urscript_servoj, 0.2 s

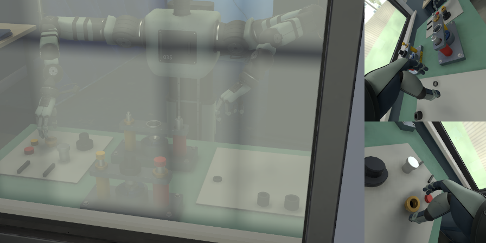R joints 141 86 30 119 48 20 -65, 444 -384 58, -1 0 -100, 100 0 -1, 66, tips 12 0 105, 20 78 106, 6 78 105, -8 34 55. L joints 146 64 37 117 41 -21 -87, 451 246 173, 0 0 -100, -59 81 0, 56, tips 12 -5 105, 20 -73 105, 5 -73 105, -9 -34 55. Torso joints 736. Base. Camera 1944 450 844, -88 -21 -42, -23 97 -1
servoj([2.4612, 1.5052, 0.5237, 2.0768, 0.8332, 0.3438, -1.1426]) # right
rq_move(46) # right
set_thumb([0.012, 0.000, 0.105]) # right
set_index([0.020, 0.078, 0.106]) # right
set_middle([0.006, 0.078, 0.105]) # right
set_ring([-0.008, 0.034, 0.055]) # right
servoj([2.5485, 1.1222, 0.6419, 2.0351, 0.7100, -0.3672, -1.5180]) # left
rq_move(78) # left
set_thumb([0.012, -0.005, 0.105]) # left
set_index([0.020, -0.073, 0.105]) # left
set_middle([0.005, -0.073, 0.105]) # left
set_ring([-0.009, -0.034, 0.055]) # left
set_torso([0.736])
set_base([0.000, 0.000, 0.0000])

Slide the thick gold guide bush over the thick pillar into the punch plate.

servoj([2.4604, 1.5017, 0.5234, 2.0797, 0.8332, 0.3453, -1.1371]) # right
set_thumb([0.012, -0.001, 0.105]) # right
rq_move(77) # left
set_thumb([0.012, -0.004, 0.105]) # left
set_middle([0.005, -0.074, 0.105]) # left
set_ring([-0.009, -0.033, 0.055]) # left
set_base([0.000, 0.000, 0.0001])
